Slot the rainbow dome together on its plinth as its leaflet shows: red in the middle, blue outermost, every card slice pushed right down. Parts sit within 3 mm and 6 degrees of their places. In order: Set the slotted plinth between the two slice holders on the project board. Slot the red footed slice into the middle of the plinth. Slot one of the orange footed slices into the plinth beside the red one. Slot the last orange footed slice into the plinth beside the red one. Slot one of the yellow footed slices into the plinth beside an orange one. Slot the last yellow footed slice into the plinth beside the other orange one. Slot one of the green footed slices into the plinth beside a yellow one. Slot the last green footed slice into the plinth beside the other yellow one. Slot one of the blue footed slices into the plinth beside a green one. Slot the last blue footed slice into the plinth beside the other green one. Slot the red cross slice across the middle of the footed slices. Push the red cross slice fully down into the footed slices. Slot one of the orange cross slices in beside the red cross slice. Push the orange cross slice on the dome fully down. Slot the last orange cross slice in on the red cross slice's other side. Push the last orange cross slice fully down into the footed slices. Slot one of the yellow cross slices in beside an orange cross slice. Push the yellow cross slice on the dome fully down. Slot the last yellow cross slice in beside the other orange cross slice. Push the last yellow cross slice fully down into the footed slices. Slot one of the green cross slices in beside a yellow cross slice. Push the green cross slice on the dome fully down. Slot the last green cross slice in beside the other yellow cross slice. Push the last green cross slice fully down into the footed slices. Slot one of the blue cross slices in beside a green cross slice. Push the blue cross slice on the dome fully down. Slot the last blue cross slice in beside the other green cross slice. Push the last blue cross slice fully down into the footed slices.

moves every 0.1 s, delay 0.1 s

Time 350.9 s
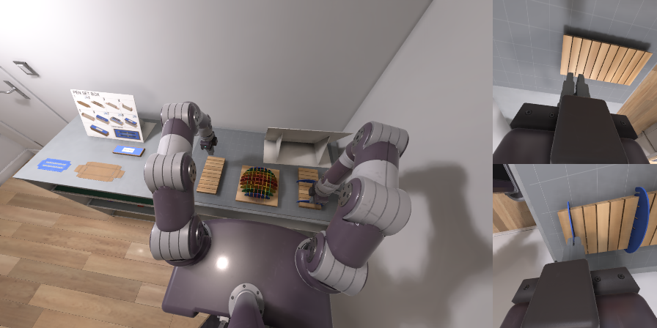C557 R582702324500600500515500599001e577576312 L450686388500600500485500401008e452580338

R500488499
R496476499
R490464500
R481458502500502499500
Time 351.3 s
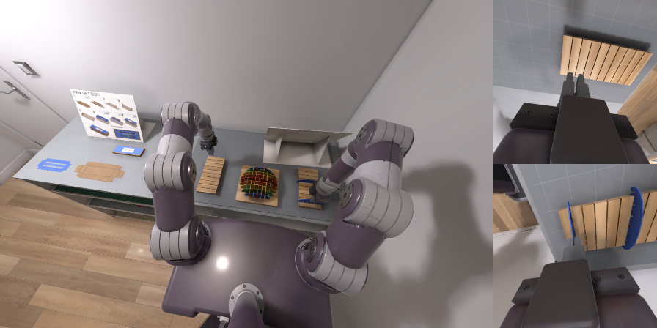C557 R582697324500600500515500599001e575571310 L450686388500600500485500401008e452580338

R472458505500505500500
R464466509500511500500
R457479513499518501500
R453490516499524501500
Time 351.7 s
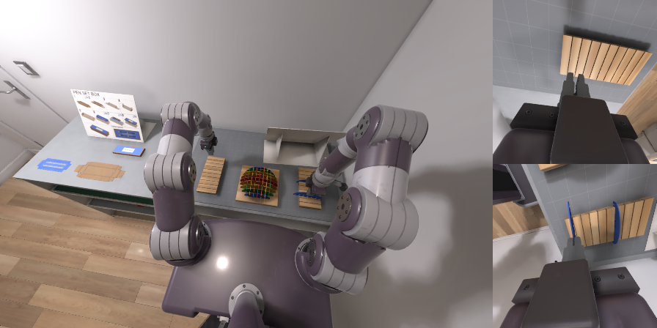C557 R571681327501600501523499597001e564557305 L450686388500600500485500401008e452580338

R451496518500528501500
R450498519500529501500
R449499518500529501500
R449500518500529501500
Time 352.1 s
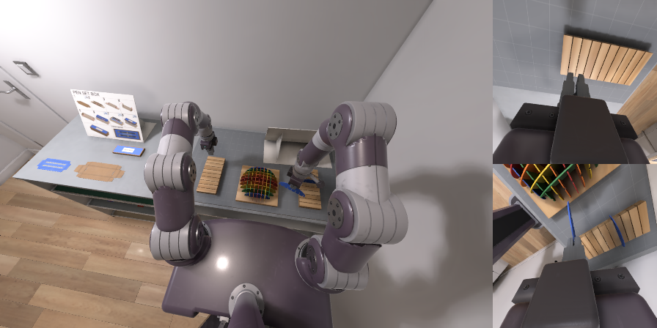C557 R551678335501600500558499582001e550556306 L450686388500600500485500401008e452580338

R450499518501529501500
R450499519501530501500
R450500519500530501500
R450500519500529501500
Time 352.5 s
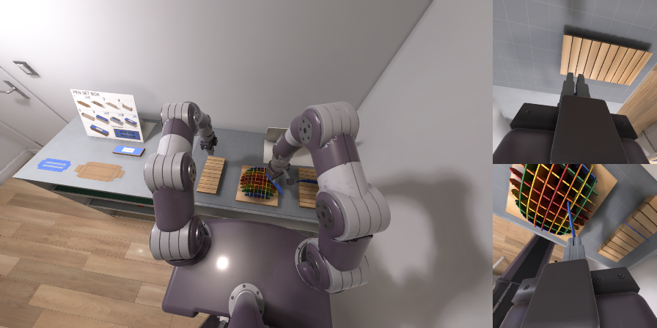C557 R532678342501600500584499555001e537559309 L450686388500600500485500401008e452580338

R450500518501529501500
R451501518501529501500
R451503518501529501500
R459508515501524501500
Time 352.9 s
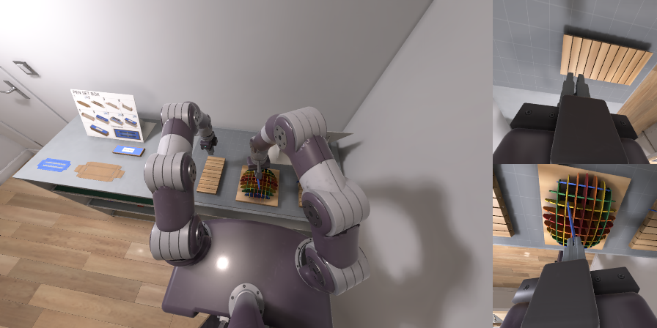C557 R509678351501600500599499510001e525565311 L450686388500600500485500401008e453580338

R473514510501516502500
R486514505501509502500
R495510501
R499505500
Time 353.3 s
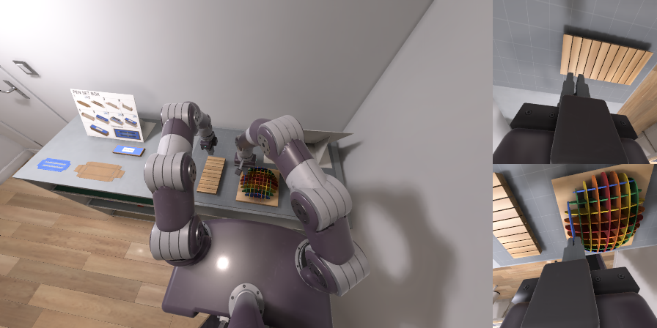C557 R496683356500600500599500484001e518573314 L450686388500600500485500401008e453580338

hold
R500500499
hold
hold
hold
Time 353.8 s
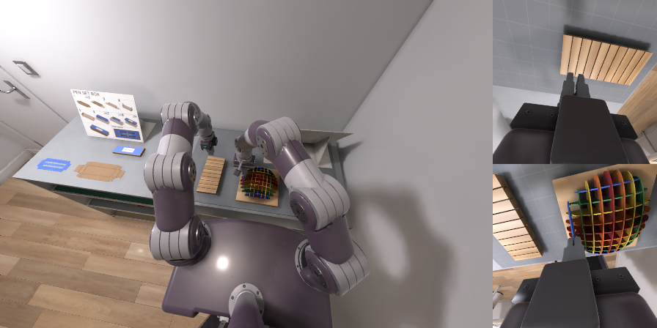C557 R495685356499600500599501484001e517575315 L450686388500600500485500401008e453580338

hold
R502499498
hold
R502499499
hold
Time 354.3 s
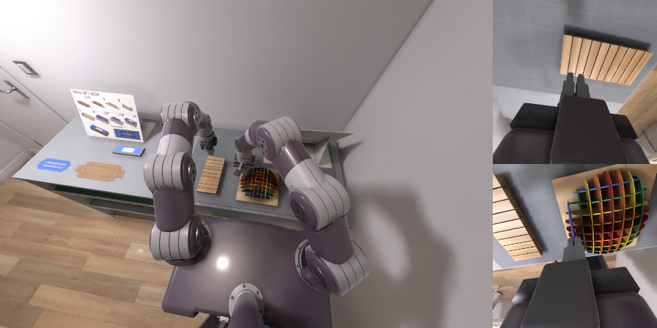C557 R496685356499600500599501484001e518574315 L450686388500600500485500401008e453580338

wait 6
R500501497
R500503496
R500505497500501499500
R501507498
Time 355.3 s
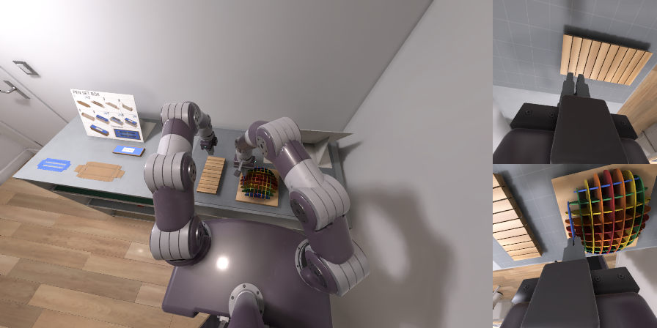C557 R496685355499600500599501484001e517575315 L450686388500600500485500401008e453580338

R501509499500500500500
R501511499
R501512499
R501511499
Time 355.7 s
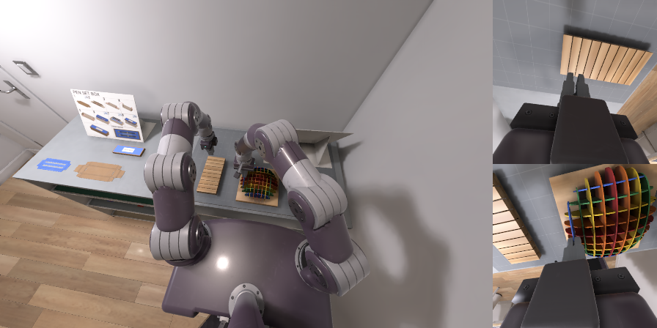C557 R496690355500600500599500483001e517578316 L450686388500600500485500401008e453580338

R501509499
R501506498
hold
R501500499
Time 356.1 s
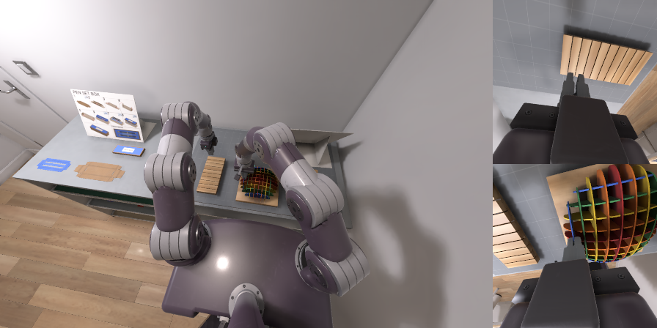C557 R496694355500600500599500483001e516581317 L450686388500600500485500401008e453580338

hold
hold
R501499498500500500510
R501499498500500500508
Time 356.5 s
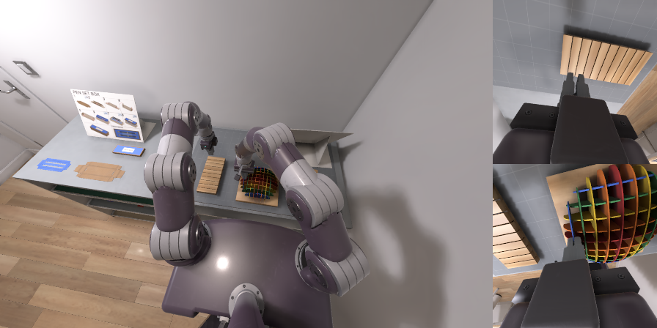C557 R496694355500600500599500483001e516581317 L450686388500600500485500401008e453580338

hold
R500495499
R500491499
R496493500
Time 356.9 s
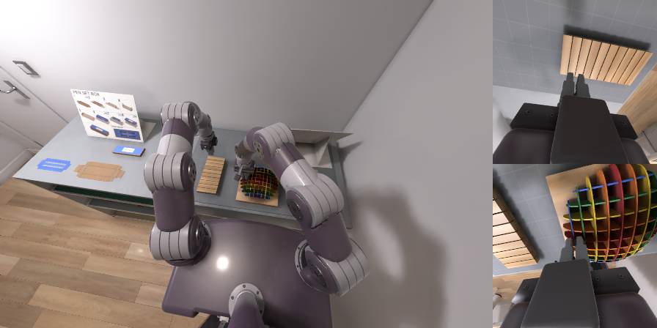C557 R496694355500600500599500483009e516581317 L450686388500600500485500401008e453580338

R493498501
R493500500
R495501500
R497507500
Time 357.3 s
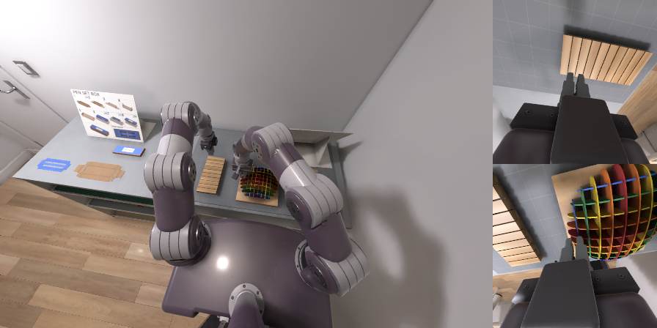C557 R493692356500600500599500483009e515581316 L450686388500600500485500401008e453580338

R500512499
R501511499
R501506499
hold
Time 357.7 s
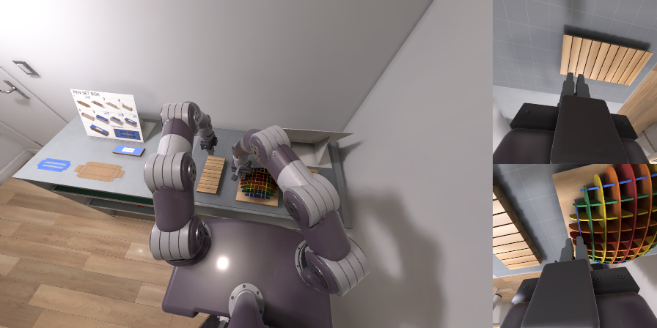C557 R492696356500600500599500483009e514584317 L450686388500600500485500401008e453580338

hold
R501491498
R502482498500499500500
R510478499500494501500
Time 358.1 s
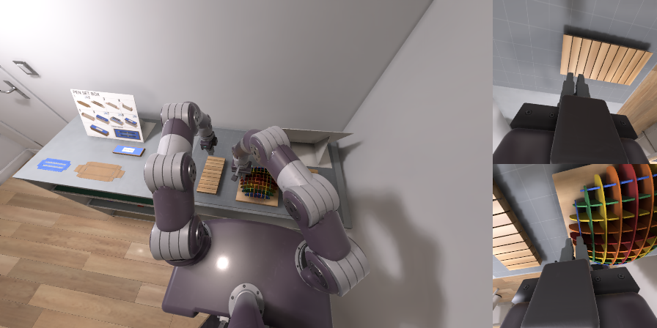C557 R492696356500600500599500483009e514584317 L450686388500600500485500401008e453580338

R522481498500488500500
R537489498500479500500
R549496497500472500500
R555499497500468500500
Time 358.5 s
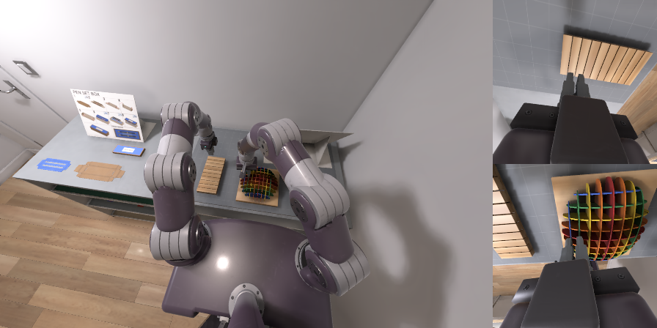C557 R498689356499600501600501496009e520576316 L450686388500600500485500401008e453580338

R556499497500467499500
R557499498500466499500
R556499497500467499500
R557499497500466499500
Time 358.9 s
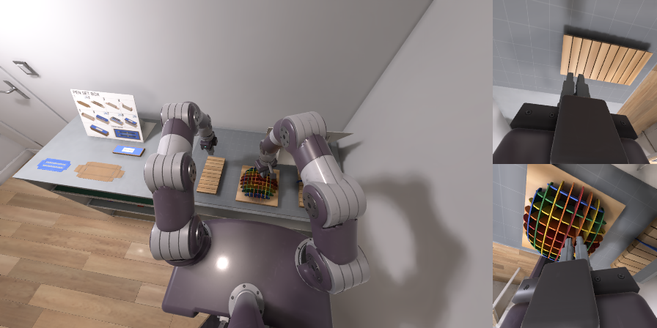C557 R521688355499600501591501541009e533572318 L450686388500600500485500401008e452580338

R557499497500466499500
R557500497500467499500
R557500497500468498500
R557503498500471498500
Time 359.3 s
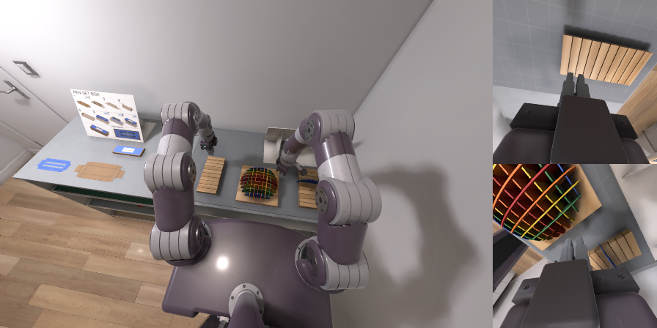C557 R547688354499600501556500583009e548570318 L450686388500600500485500401008e452580338

R557506498500474499500
R556512498500481499500
R555516498500487499500
R545517498
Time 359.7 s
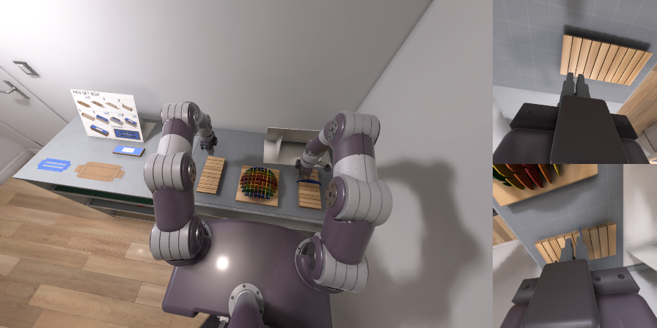C557 R571691354500600501522499598009e564573318 L450686388500600500485500401008e452580338

R534515498501498499500
R521510498
R511505499
hold
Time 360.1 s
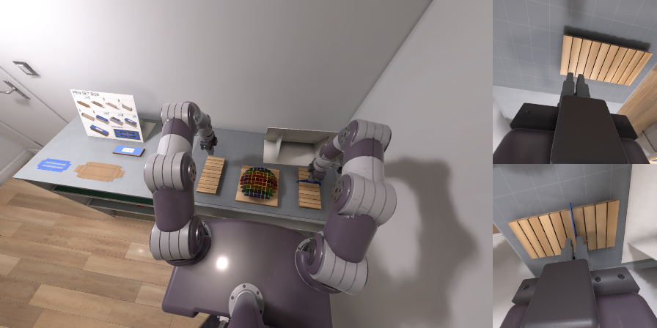C557 R586698353500600501516499599009e573580319 L450686388500600500485500401008e452580338

hold
R500499499 L500499499
hold
hold
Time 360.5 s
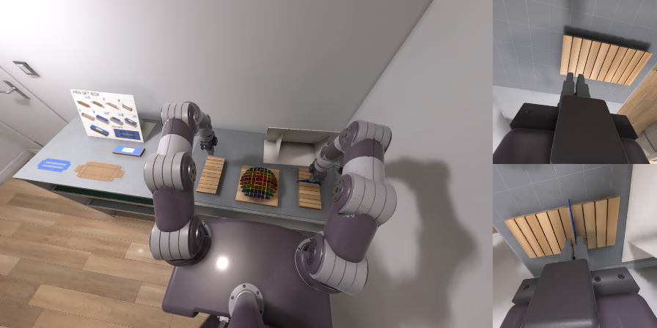C557 R587698353501600501516499599009e574580319 L450686388500600500485500401008e452580338

hold
R499499499
hold
R499499500
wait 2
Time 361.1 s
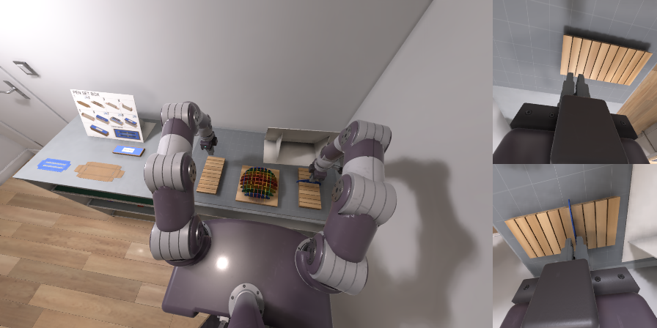C557 R587698353501600501516499599009e574580319 L450686388500600500485500401008e452580338

hold
R499505499499500500500
R499509500499499501500
R499509500
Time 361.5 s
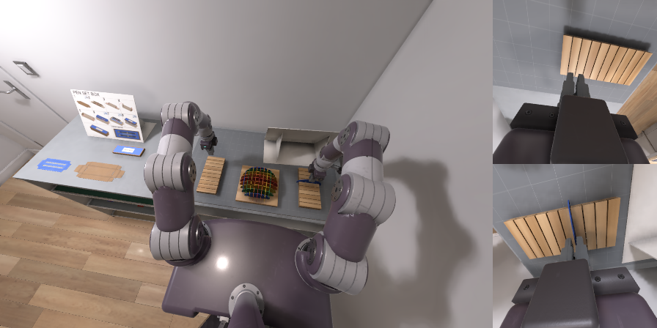C557 R587700354501600500516500599009e574581319 L450686388500600500485500401008e452580338

R500505500500500500500
R500503499
hold
hold
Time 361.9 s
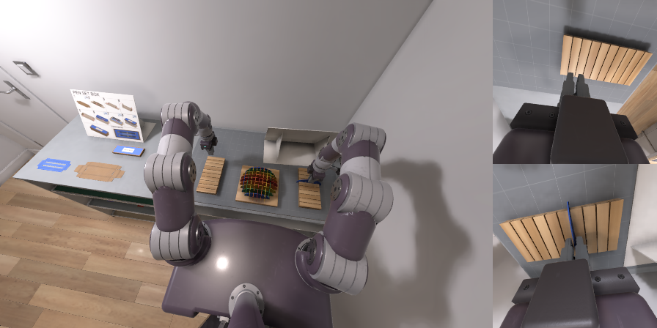C557 R587702354500600500515500599009e574584320 L450686388500600500485500401008e452580338

hold
R500499499500500500491
hold
hold
hold
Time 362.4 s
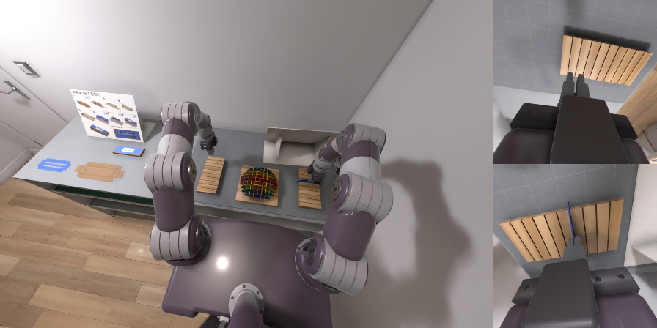C557 R587702354500600500515500599001e574584320 L450686388500600500485500401008e452580338

R499494499
R499486499
R496473499500501500500
R489460500500502500500
